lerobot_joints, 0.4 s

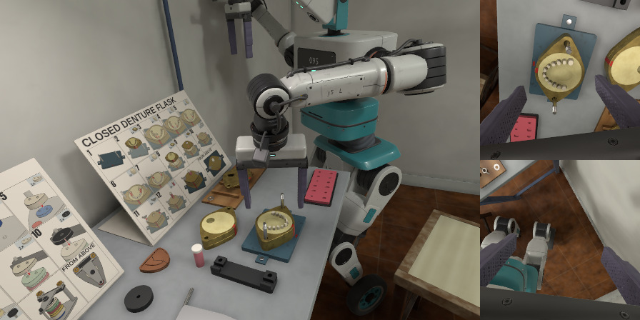R joints 158 48 -114 106 -40 107 -124, 310 -230 336, 0 0 -100, 0 -100 0, 128. L joints 110 49 -113 64 117 -93 71, 527 373 105, -11 -18 -98, 86 -51 0, 104. Torso joints 317. Base. Camera 786 852 497, -32 -83 -46, -91 41 -9
{"right_j1.pos": 157.8, "right_j2.pos": 47.7, "right_j3.pos": -113.7, "right_j4.pos": 106.0, "right_j5.pos": -40.5, "right_j6.pos": 106.6, "right_j7.pos": -123.9, "right_grip.pos": 100, "left_j1.pos": 110.1, "left_j2.pos": 48.9, "left_j3.pos": -113.4, "left_j4.pos": 63.6, "left_j5.pos": 116.7, "left_j6.pos": -92.6, "left_j7.pos": 71.4, "left_grip.pos": 81, "t1.pos": 317.2, "forward.pos": 0.0, "left.pos": 0.0, "turn_left.pos": 0.0}

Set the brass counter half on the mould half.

{"right_j1.pos": 157.8, "right_j2.pos": 47.8, "right_j3.pos": -113.7, "right_j4.pos": 106.0, "right_j5.pos": -40.5, "right_j6.pos": 106.6, "right_j7.pos": -123.9, "right_grip.pos": 100, "left_j1.pos": 110.4, "left_j2.pos": 48.1, "left_j3.pos": -113.1, "left_j4.pos": 63.3, "left_j5.pos": 116.4, "left_j6.pos": -92.8, "left_j7.pos": 71.5, "left_grip.pos": 81, "t1.pos": 317.4, "forward.pos": 0.0, "left.pos": 0.0, "turn_left.pos": 0.0}
